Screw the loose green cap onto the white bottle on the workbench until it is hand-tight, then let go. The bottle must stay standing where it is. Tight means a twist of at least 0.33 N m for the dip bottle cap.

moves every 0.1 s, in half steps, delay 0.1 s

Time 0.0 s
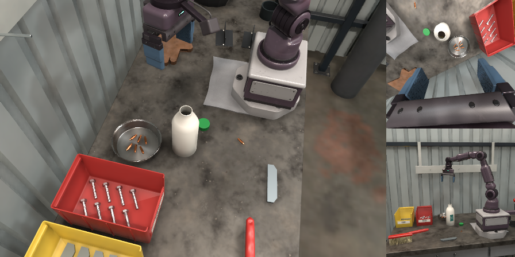C556 R495611373502600491446494416094e557558419

hold
R508510506500492500500
R519526516500482502496
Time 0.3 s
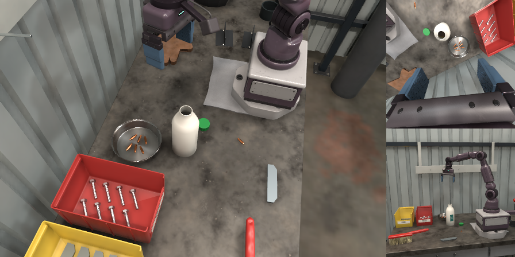C556 R496612373502600491448494415094e557558419

R529542526501470504500
R538556534501458504500
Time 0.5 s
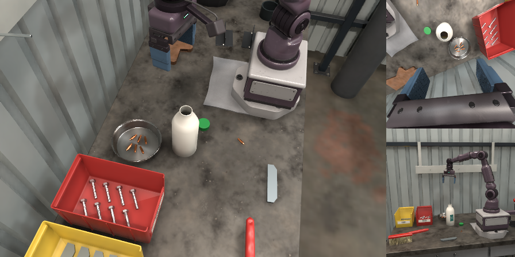C556 R499616376502600492458493410090e560557421

R543572539503450503500
R548586541503442505496
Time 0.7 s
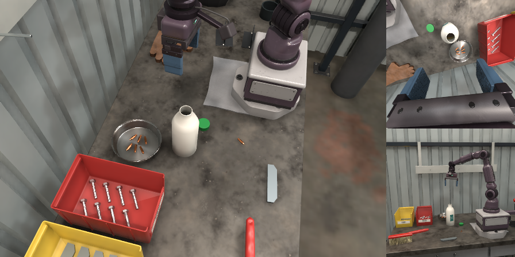C556 R504624380502600493476493403090e564556424

R548596541503438505500
R543600540503436503500
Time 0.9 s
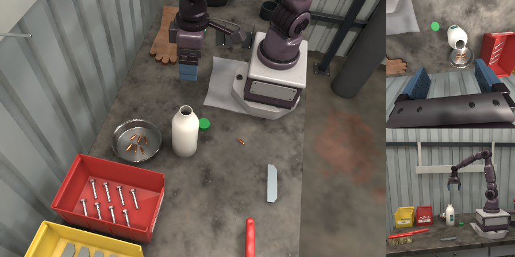C556 R509635385501600494500494400086e566555425

R539604538503436503500
R535608532503436503495
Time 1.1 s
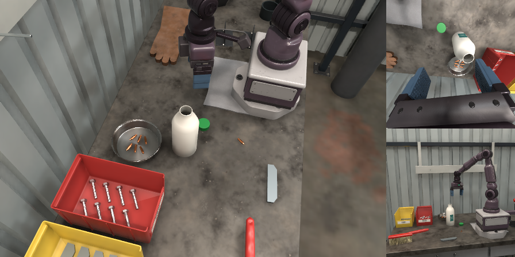C556 R514647389501600496524495403086e565556425

R532610527503436503500
R526610522503436503500
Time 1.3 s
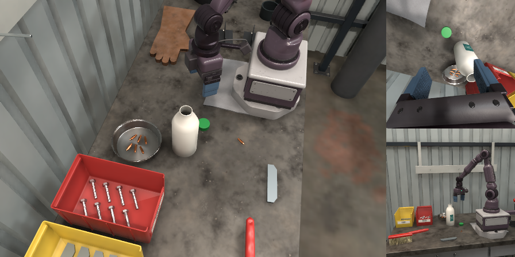C556 R517659392501600497547497412081e561557423

R519610518504438501500
R513608511504440501496
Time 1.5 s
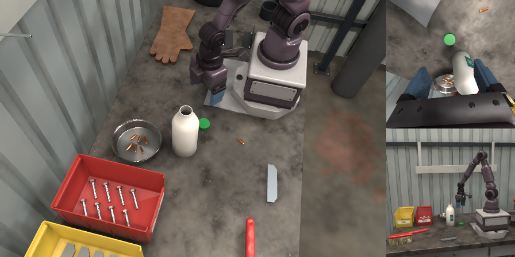C556 R520672394501600499567499426081e552560418

R507598504502450501500
R502584500500464502500
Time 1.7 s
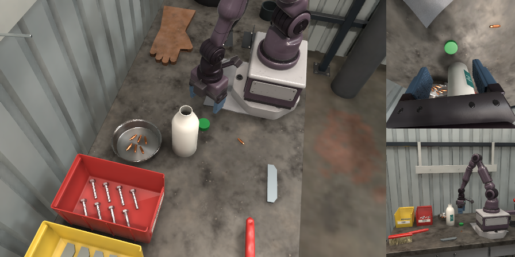C556 R521683395501600500580499441077e543565413

R497566497500480502500
R497546495
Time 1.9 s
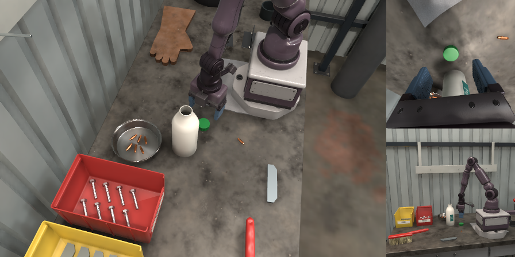C556 R520691394500600500585500448077e537570408

R497526497500500500500
R498510499500500500497
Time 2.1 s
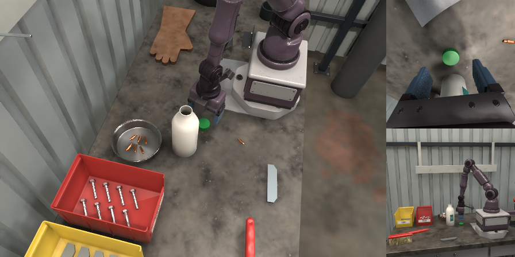C556 R520694394500600500586500448077e534572406

hold
R500500500
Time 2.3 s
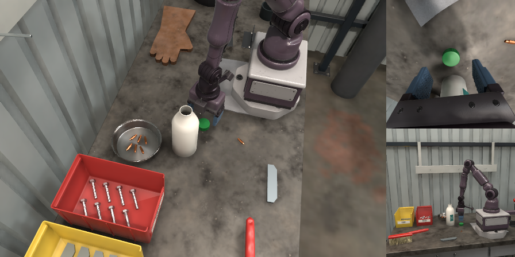C556 R520694394500600500586500448074e534573405

hold
hold
R500518500500500500496
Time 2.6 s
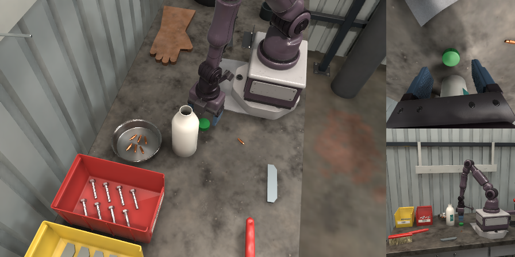C556 R520694394500600500586500448074e534573405

R502538500500500500491
R502548500
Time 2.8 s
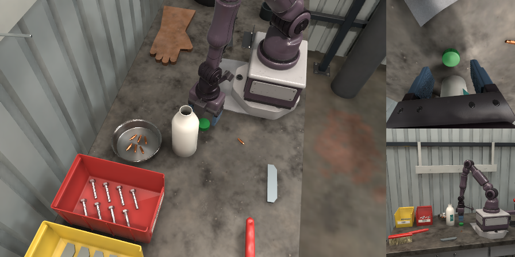C556 R520697394500600500586500448065e531576403

R500550500500500500495
R500542500
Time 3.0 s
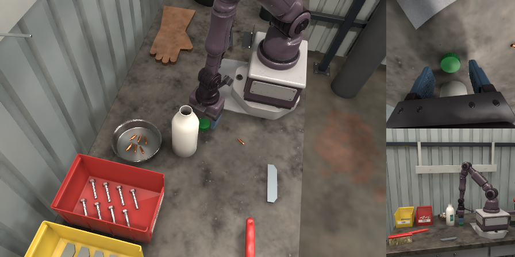C556 R520703394500600500586500448060e528581400

R500530500
R500514500
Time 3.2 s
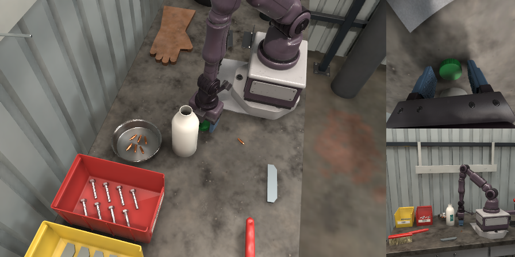C556 R520707394500600500586500448060e526584398

hold
R500500500
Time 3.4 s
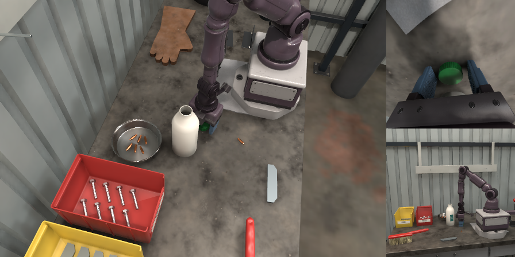C556 R520708394500600500586500448060e526585398

R500500500500500500460
R500500500500500500460
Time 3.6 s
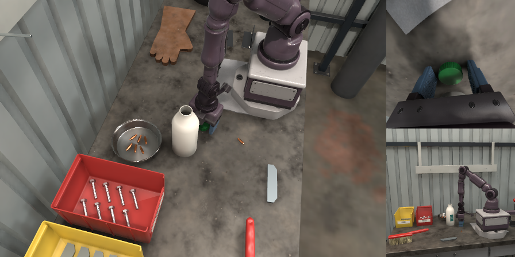C556 R520708394500600500586500448058e526585398

R500500500500500500460
R500500500500500500490
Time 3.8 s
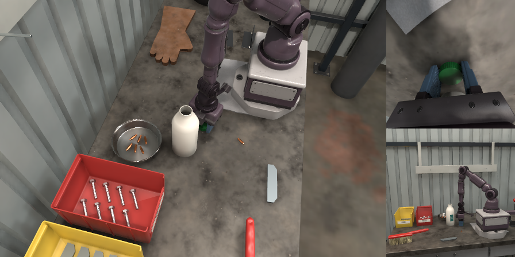C556 R520708394500600500586500448040e526585398

R500500500500500500490
R500500500500500500490
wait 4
R503478503
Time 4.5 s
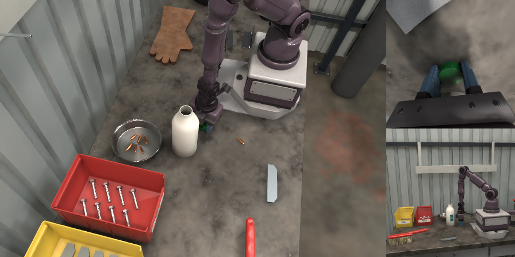C556 R520708394500600500586500448040e526585398

R506454509500498500500
R509434510500482500500
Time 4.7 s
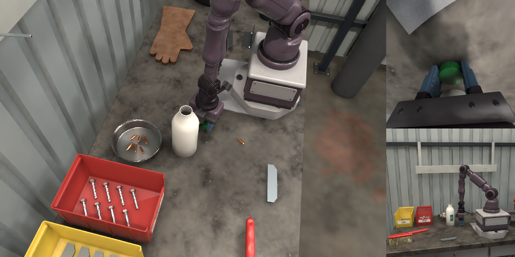C556 R521703395500600500586500449040e529580400

R509418512500462500500
R507402511500442500500
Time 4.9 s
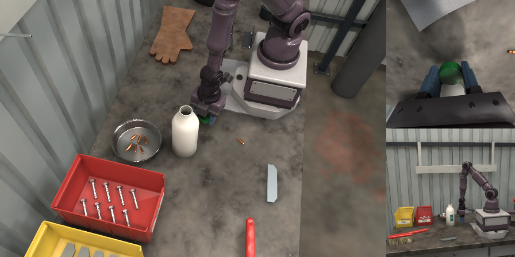C556 R522694396500600500592500461040e534572407

R503390505500428500500
R497384497502422500500e586438585
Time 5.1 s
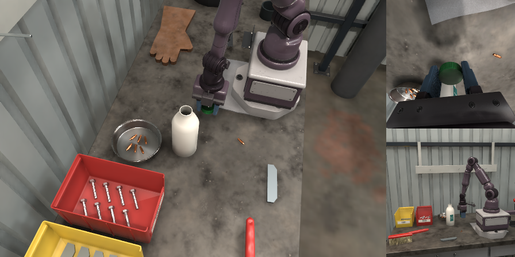C556 R522682396499600499599501487040e542564417

R489382488502422500500e592454561
R481386474500420498500
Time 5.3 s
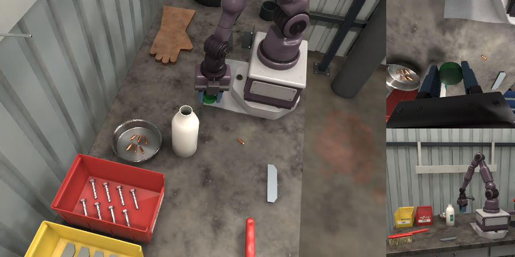C556 R521669395499600500599501516040e553558424

R474394461500420498500
R463410445500422500500
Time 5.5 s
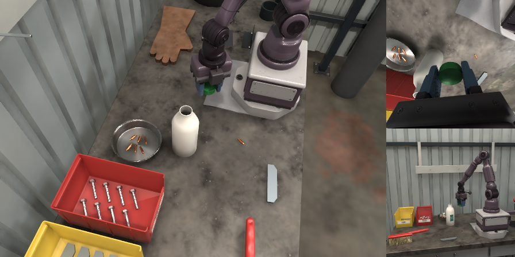C556 R518657391500600500589500545040e560556426

R454426433500426500500
R452452432500436498500
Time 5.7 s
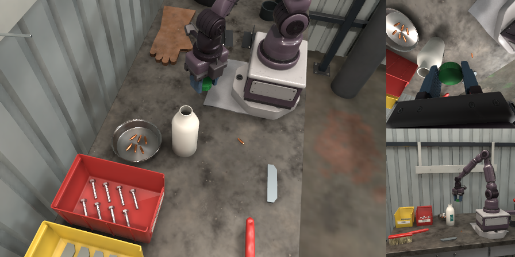C556 R513649385500600500573500568040e559557426

R455476437500448500500
R464492449500466500500
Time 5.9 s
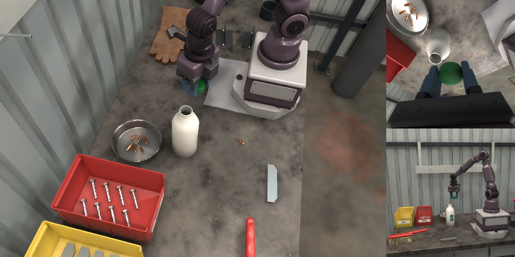C556 R508646378500600501558500581040e553558425

R476498463498482500500
R487500481498492500500
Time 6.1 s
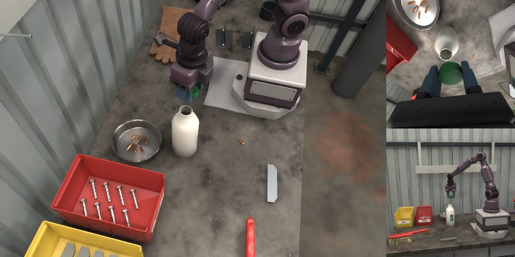C556 R506646374500600500552500586040e548560423

hold
hold
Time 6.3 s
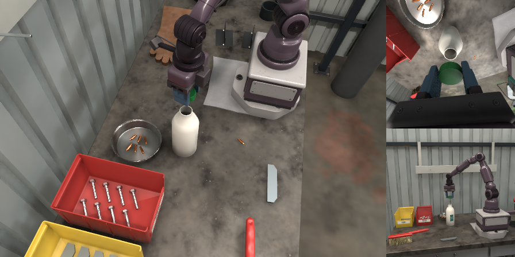C556 R505646373500600500551500586040e548560423

R500500500
R500502500
R498516500
R499532502
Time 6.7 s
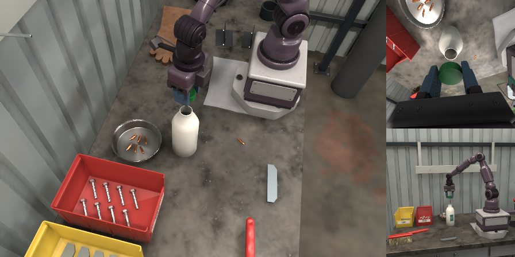C556 R505646373500600500551500586040e547561423

R500544502
R500548500
